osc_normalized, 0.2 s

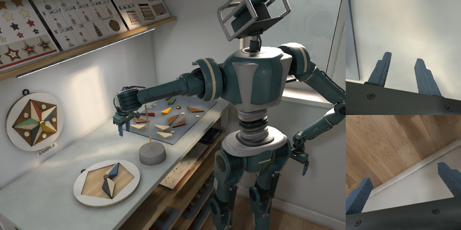R 39 -334 630, 0 2 -100, 95 33 1, 110. L 342 564 950, 12 10 -99, -60 80 1, 40. Base. Camera -913 639 1700, 84 -24 -48, -31 -95 -8

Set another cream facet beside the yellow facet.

[0.000, 0.000, 0.000, 0.000, 0.000, 0.000, -1.00, 0.285, -0.221, -0.031, 0.019, -0.023, 0.154, 0.26, 0.000, 0.000, 0.000]
